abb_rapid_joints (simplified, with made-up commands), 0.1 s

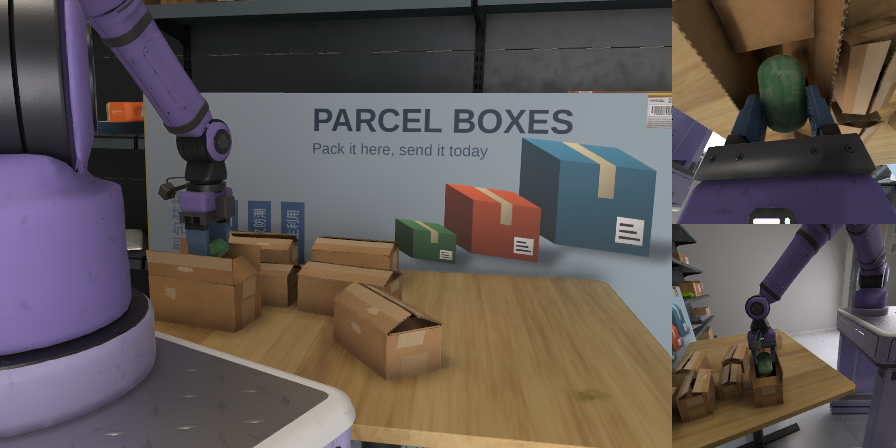R joints -55 60 -31 90 -139 -42 83, 785 318 879, 0 -1 -100, 98 22 0, 52. Camera 29 -481 1135, 81 56 -19, 57 -82 0
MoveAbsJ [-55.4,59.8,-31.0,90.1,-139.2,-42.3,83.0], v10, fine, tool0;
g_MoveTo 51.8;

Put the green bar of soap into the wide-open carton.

MoveAbsJ [-54.9,60.8,-31.1,88.4,-139.0,-42.7,83.0], v150, fine, tool0;
g_MoveTo 41.8;
